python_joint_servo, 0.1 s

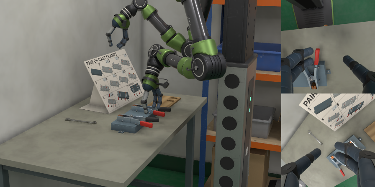R joints -15 6 131 22 -87 152, 507 -57 1168, 24 9 -97, -62 -75 -23, 27, tips 0 -23 146, 12 22 146, -12 21 146. L joints -37 -36 130 -35 -109 -71, 212 190 947, -1 -5 -100, 19 98 -5, 60, tips 0 39 146, 12 -38 147, -12 -38 147. Torso joints 772. Base. Camera -480 1904 1549, 38 -88 -28, -92 -40 0
right.servo_j([-0.269, 0.107, 2.278, 0.387, -1.516, 2.655])
right.gripper.move(0.027)
right.move_thumb(0.000, -0.023, 0.146)
right.move_index(0.012, 0.022, 0.146)
right.move_middle(-0.012, 0.021, 0.146)
left.servo_j([-0.643, -0.637, 2.273, -0.610, -1.897, -1.242])
left.gripper.move(0.060)
left.move_thumb(0.000, 0.039, 0.146)
left.move_index(0.012, -0.038, 0.147)
left.move_middle(-0.012, -0.038, 0.147)
torso.move(0.772)
base.move(0.000, 0.000, 0.000)

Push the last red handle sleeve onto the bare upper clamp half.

finish()
